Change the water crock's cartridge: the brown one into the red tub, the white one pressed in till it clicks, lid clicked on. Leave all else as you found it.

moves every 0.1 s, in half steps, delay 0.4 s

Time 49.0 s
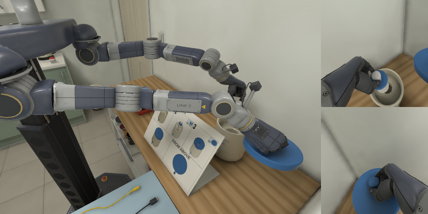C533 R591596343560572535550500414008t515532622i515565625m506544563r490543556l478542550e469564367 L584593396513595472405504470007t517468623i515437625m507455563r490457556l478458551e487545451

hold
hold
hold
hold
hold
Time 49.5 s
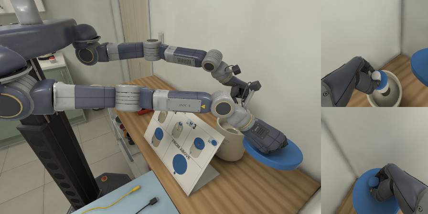C533 R590596344560572535550500414008t515532622i515565625m506544563r490543556l478542550e469564367 L584594396514595472405505470007t516468623i515437625m507455563r490457556l478458551e488545450

hold
hold
L496496501
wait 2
L494496500t504461480
hold
L496500501
L494520500499500497500
L494542500499500496500
L493554502499500496500e501524498
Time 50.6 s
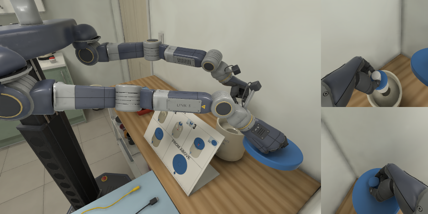C533 R591596344560572535550500414008t515532622i515565625m506544563r490543556l478542550e469564367 L584594396514595472405505470007t516468623i515437625m507455563r490457556l478458551e488545450

L492552504499500496500
L493544502
L496536501
L496532501
L496532501
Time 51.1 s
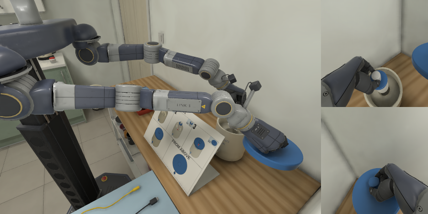C533 R591596344560572535550500414008t515532622i515565625m506544563r490543556l478542550e469564367 L584605396517594472405508470007t516468623i515437625m507455563r490457556l478458551e487550452

L496538501t503461480
L496544499
L494548498
L496548501
L496540501
